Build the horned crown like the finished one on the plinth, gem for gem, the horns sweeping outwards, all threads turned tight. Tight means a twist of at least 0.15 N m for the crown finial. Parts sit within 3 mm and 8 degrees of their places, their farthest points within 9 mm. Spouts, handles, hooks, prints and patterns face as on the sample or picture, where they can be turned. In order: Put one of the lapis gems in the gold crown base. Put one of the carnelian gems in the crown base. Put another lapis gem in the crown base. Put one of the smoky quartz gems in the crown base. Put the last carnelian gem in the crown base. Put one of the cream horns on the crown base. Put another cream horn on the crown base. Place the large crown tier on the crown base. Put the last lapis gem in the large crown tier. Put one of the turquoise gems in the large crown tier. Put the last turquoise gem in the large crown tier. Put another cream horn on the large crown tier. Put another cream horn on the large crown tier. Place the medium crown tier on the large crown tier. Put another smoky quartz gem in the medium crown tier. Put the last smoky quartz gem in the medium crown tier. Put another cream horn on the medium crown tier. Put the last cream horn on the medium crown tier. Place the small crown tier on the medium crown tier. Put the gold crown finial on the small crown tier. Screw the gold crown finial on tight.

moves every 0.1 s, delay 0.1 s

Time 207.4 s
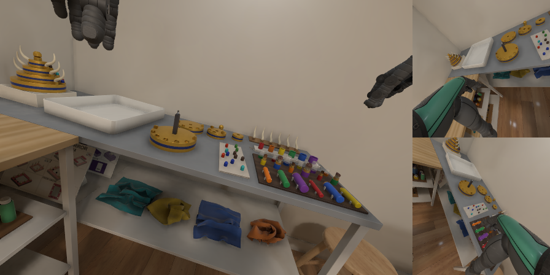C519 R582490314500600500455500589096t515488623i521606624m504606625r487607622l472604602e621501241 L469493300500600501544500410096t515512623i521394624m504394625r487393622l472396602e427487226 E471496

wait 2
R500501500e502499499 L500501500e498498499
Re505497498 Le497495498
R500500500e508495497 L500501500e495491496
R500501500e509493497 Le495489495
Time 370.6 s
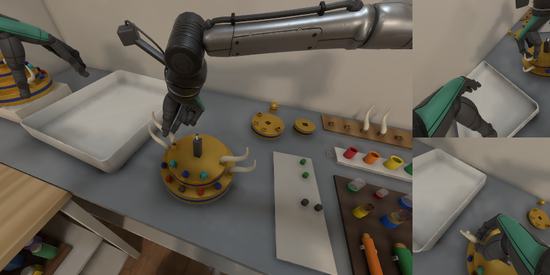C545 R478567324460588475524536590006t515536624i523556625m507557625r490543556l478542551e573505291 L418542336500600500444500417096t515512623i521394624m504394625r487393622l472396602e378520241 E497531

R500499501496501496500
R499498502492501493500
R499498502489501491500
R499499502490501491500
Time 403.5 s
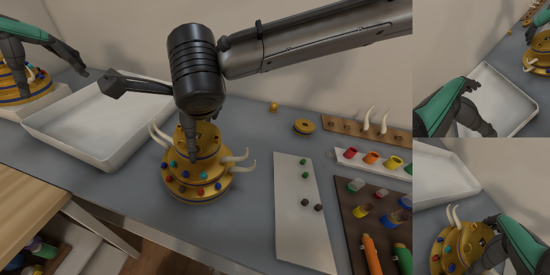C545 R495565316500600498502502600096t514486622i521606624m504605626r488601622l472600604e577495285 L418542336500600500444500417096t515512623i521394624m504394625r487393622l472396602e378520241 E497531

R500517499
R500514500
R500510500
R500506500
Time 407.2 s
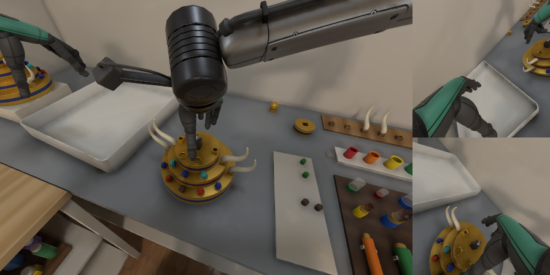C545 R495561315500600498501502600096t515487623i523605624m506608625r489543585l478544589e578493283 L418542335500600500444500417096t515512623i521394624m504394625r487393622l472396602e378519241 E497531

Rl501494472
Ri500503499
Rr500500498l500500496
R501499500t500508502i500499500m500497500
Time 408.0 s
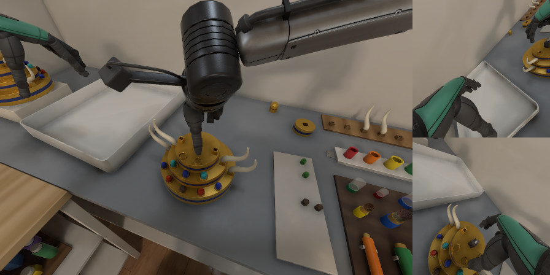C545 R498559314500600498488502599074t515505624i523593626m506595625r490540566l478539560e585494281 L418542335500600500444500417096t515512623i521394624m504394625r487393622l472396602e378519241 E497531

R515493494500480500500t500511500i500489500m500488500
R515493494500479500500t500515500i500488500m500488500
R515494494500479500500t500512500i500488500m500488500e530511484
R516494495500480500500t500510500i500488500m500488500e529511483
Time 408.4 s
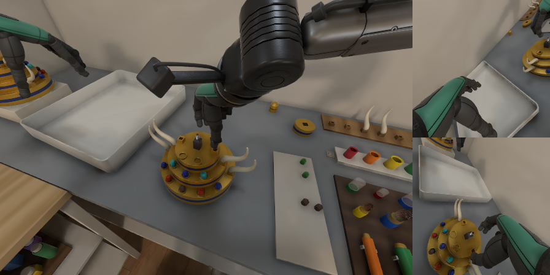C545 R504557312500600499459501591046t515519625i523580625m506580626r490540566l478539560e598499275 L418542335500600500444500417096t515512623i521394624m504394625r487393622l472396602e378519241 E497531

R516493494500480500500t500508500i500488500m500488500e526512483
R516493494500480500500t500501500i500499500m500498500e526514483
R516494494500479500500t501512497i500494499m500494498r500500498l501501498e523514483
R516494494500479500500t500502500i500496500m500496500r500500499l501500500
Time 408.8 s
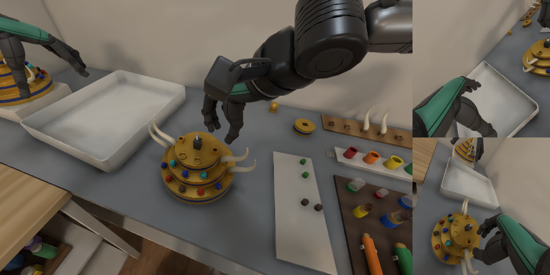C545 R509555310500600499438501579032t515525625i524571626m506571626r490540566l478539560e606503270 L418542336500600500444500417096t515512623i521394624m504394625r487393622l472396602e378520242 E497531

R517495494500479500500t500508498i500494499m500494499r500500499l501500499
R517494494500480500500t499497501i500500501m500500501r500500501l500500501
R517494494500480500500t500503499i500498499m500498499
R517495493500479500500t500496501i500500501m500500501
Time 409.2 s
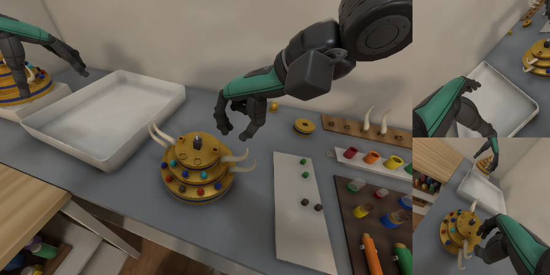C545 R517552308500600500417500555022t515530624i524567625m506567625r490540566l479539560e615510263 L418542335500600500444500417096t515512623i521394624m504394625r487393622l472396602e378520241 E497531

R518495493500479500500t500497501
R519496493499479500500i500501500
R519496493500479500500
R520497493500479500500
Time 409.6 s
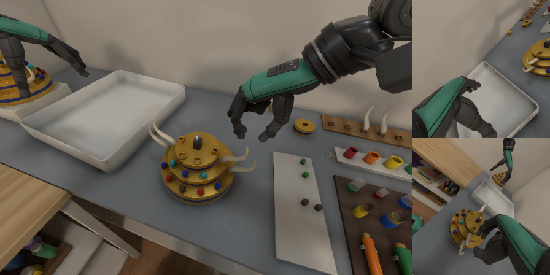C545 R524550305500600500404500528024t515527625i524566625m506566626r490540566l478539560e620515258 L418542335500600500444500417096t515512623i521394624m504394625r487393622l472396602e378520241 E497531

R521497492500480500500
R521497492500480500500
R522499491500480500500
R524500491500479500500e503504492
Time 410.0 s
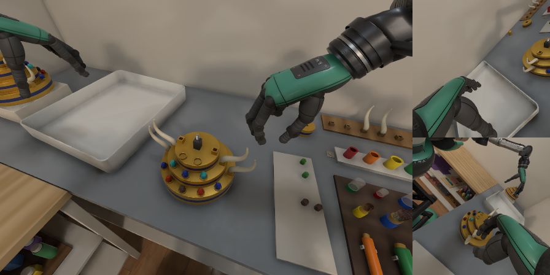C545 R533549302499600500400499501024t515527625i524567625m506566626r490540566l478539560e622519255 L418542335500600500444500417096t515512623i521394624m504394625r487393622l472396602e378520241 E497531

R526501490499480500500e504503491
R528503490500481499500
R532507488500481499500
R538512486500482499500
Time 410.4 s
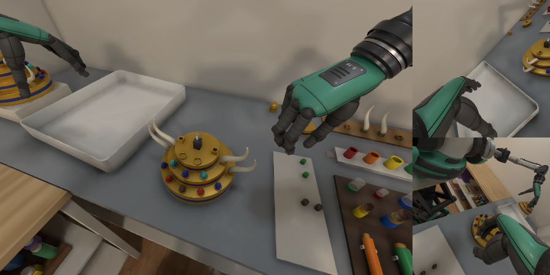C545 R544551298499600500404499473024t515527625i524567625m506566626r490540566l478539560e624521250 L418542335500600500444500417096t515512623i521394624m504394625r487393622l472396602e378520241 E497531

R542521484499483500500
R543530483499484500500
R538540484499486499500
R530547488500490499500
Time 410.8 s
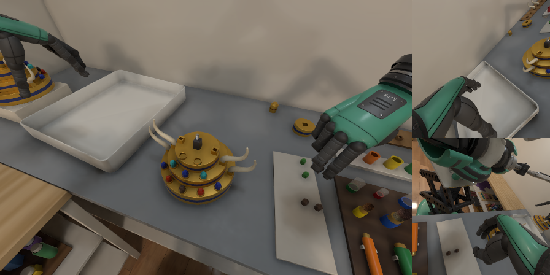C545 R561562292499600500412499453024t515527625i524567625m506566626r490540566l478539560e628527240 L418542335500600500444500417096t515512623i521394624m504394625r487393622l472396602e378520241 E497531

R519552492500493499500
R510551495
R504541498
R502528499
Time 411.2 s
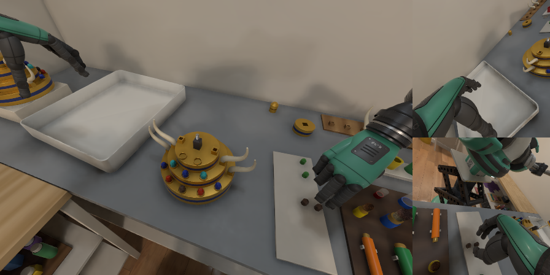C545 R566582289499600500415499447024t515527625i524567625m506566626r490540566l478539560e629530236 L418542335500600500444500417096t515512623i521394624m504394625r487393622l472396602e378520241 E497531

R500513500
hold
R500500500
hold
hold
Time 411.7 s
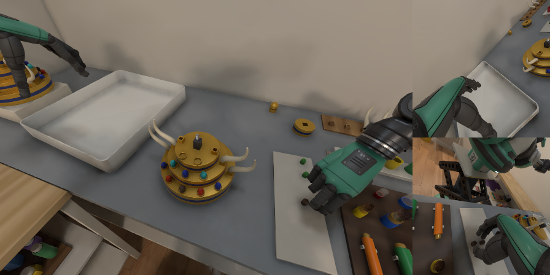C545 R567585289500600500415500448024t515527625i524567625m506566626r490540566l478539560e629530236 L418542335500600500444500417096t515512623i521394624m504394625r487393622l472396602e378519241 E497531

hold
R500499500500499500500
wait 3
R499505499
R499511499t500504500i500499501m500496500
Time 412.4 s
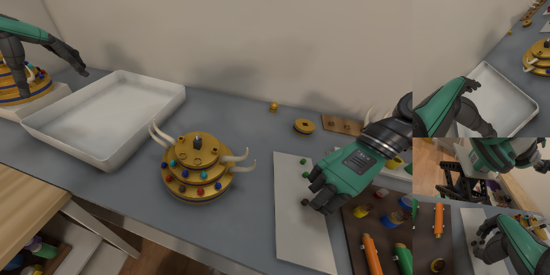C545 R566585290500600500415500447024t515527625i524567625m506566626r490540566l478539560e629530236 L418542335500600500444500417096t515512623i521394624m504394625r487393622l472396602e378519241 E497531

R500514500t500506500i500496501m500494500
R500512500i500495500m500494500
R500507500t500505500i500493500m500494500
Rt500505500i500493500m500494500
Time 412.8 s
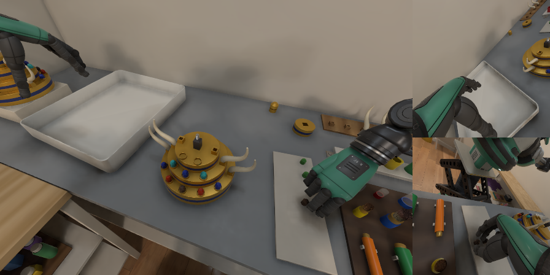C545 R566590289500600500415499447014t515533625i524563626m506560626r490540566l478539560e629531237 L418542335500600500444500417096t515512623i521394624m504394625r487393622l472396602e378519241 E497531

Rt500505500i500494500m500494500
Ri500493499m500493499
Rt500503499i500497499m500498499
Rt500508497i499496498m500497497r500500499l501500499
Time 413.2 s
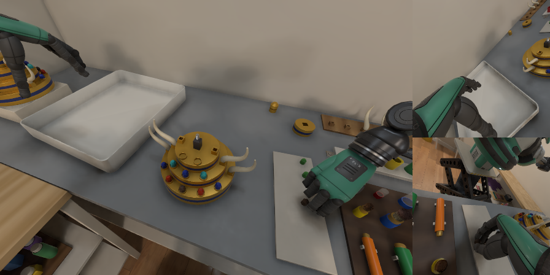C545 R566590290500600500415499447007t515535625i524557626m507556627r490540566l478539560e629531237 L418542335500600500444500417096t515512623i521394624m504394625r487393622l472396602e378520241 E497531

Rt501513495i499496498m499496497r500500497l501500497
Rt501514495i499495498m499494497
Rt501512496i499494498r500500497l501500497
R500496500t501507498i499495498m500495498r500500497l501500497
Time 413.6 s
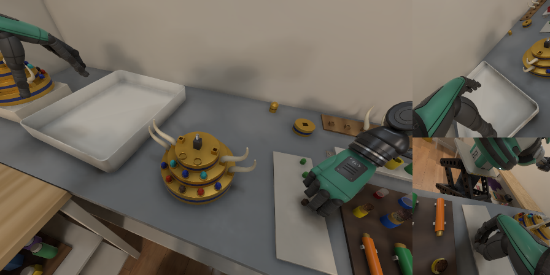C545 R566591289500600500415499447004t515537624i524557626m506556625r490540563l479539557e629531237 L418542335500600500444500417096t515512623i521394624m504394625r487393622l472396602e378520241 E497531

R500488500500501500500
R496477498m500496498r500500497l500500498
R489466496r500501497l500500498
R476463492
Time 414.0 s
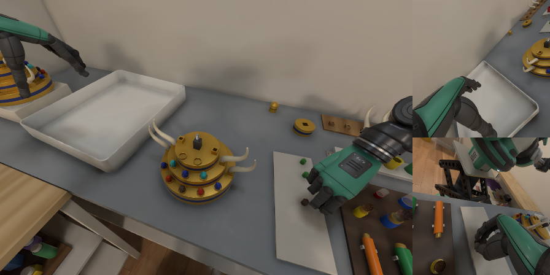C545 R565584289499600500415500448005t515536624i524557625m506555625r490540560l479539554e629530236 L418542335500600500444500417096t515512623i521394624m504394625r487393622l472396602e378520241 E497531

R463469487
R454478484r500501498l500501499
R450484483t501509497e495490524
R448486486t501511497i498494498m500495498l500501499e492486530
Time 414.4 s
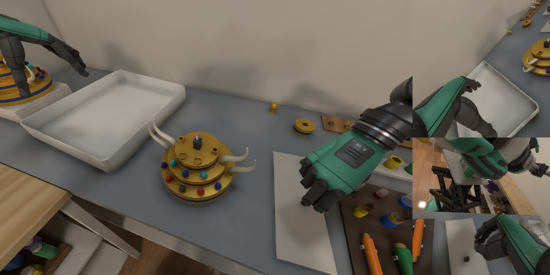C545 R550573284500600500415500447005t515536624i524557625m506555625r490541558l479540553e627527243 L418542335500600500444500417096t515512623i521394624m504394625r487393622l472396602e378519241 E497531

R447485491t501512496r499501499l500501499
R447486499500500501500
R447485507i498493498r500501499l500501499
R449485517r500501499e469482548
